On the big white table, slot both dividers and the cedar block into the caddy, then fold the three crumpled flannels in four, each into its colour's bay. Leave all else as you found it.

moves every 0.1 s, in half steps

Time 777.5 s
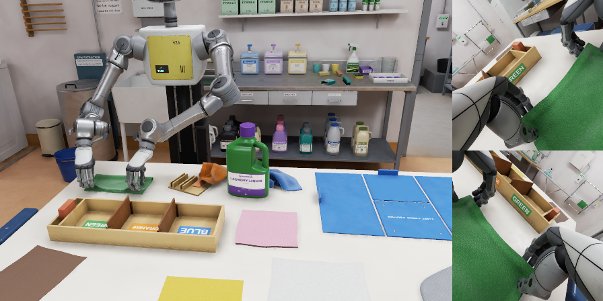C524 R359679591500600500514500401031t515527634i525574635m507574635r489574631e330639700 L410679583500600499544501590030t515472634i525426635m507426635r489426631e502596629

R493456490500496500500t500498500i500502500m500502500r500503500 L515454489500502500500
R500454496500486500500t499495500i500506500m500506500r500506500 L524444496500506500500
R512460503500476500500t499492500i500509500m500509500r500509500 L535444509500508500500
R525470513500464500500t498490500i500510500m500511500r500510500 L546448523502512499500
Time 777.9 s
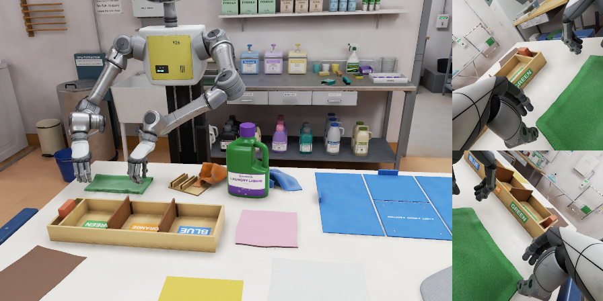C524 R359671590500600500523500403040t514523634i525579635m507579635r489580631e326635697 L415669582500600499547501589030t515472634i525426635m507426635r489426631e509589627

R538480520500454500500t498490500i500509500m500510500r500510500 L552448534502514499500e561450499
R542484525500450500500i500506500m500506500r500506500 L559450539500516500500e567448503
R542484525502448499500 L560450541500516500500
R542486525501446497500 L560452541502516499500
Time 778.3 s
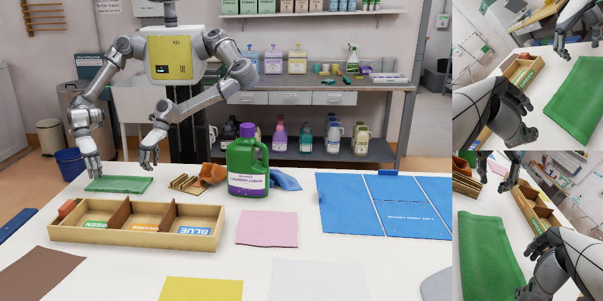C524 R366668594499600500554500416059t512513634i525588636m507588635r489589631e320629695 L426659589500600499556501583030t515472634i525426635m507426635r489426631e523579628

R541484523501448497500 L558452542502516499500
R542490525501448497500 L559452539502518499500
R542490521499448498500 L563452538502518499500
R544500515499448498500 L569452531502520499500
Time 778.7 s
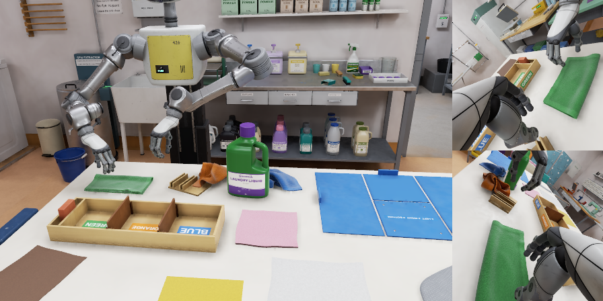C524 R375666599500600499581499442059t512513634i525588636m507588635r489589631e317623691 L438649597500600499565501576030t515472634i525426635m507426635r489426631e538569633

R545510508500448496500 L575454526502522499500e565432532
R545518502499450494500 L576454518502524499500e565426537
R540520497499454494500 L575458515503522501500e553432540
R531516497498466495500 L559466509503516501500e541442532
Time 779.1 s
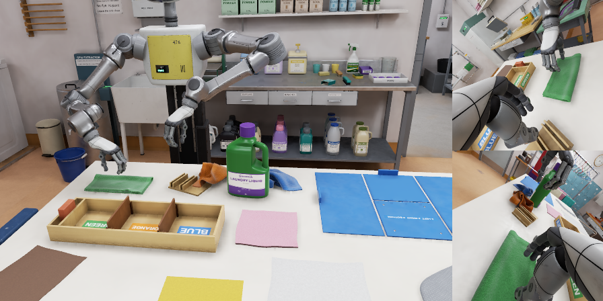C524 R384669599504600499596496474059t512513634i525588636m507589635r489589631e321620682 L453640600500600499576501565030t515472634i525426635m507426635r489426631e551556641

R521510497498478496500 L539478509502510499500e522462521
R509504500499490498500 L518488505500506500500e508476507
Le500490500
R497498503500500500500
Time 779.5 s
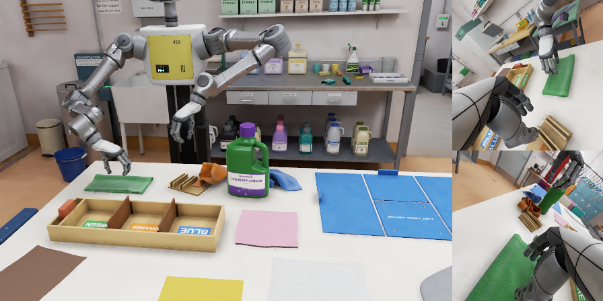C524 R387671598505600499599495484059t512513634i525588636m507589635r489589631e323619679 L458637601499600499580501561030t515472634i525426635m507426635r489426631e555550644

R499500503
L501498502
hold
R499498503
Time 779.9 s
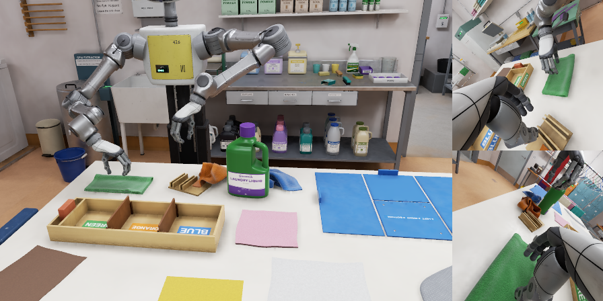C524 R387671598505600499599495484059t512513634i525588636m507589635r489589631e323620679 L458637601499600500580501561030t515472634i525426635m507426635r489426631e555550644

R499500503
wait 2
R499498503
hold
R499502503
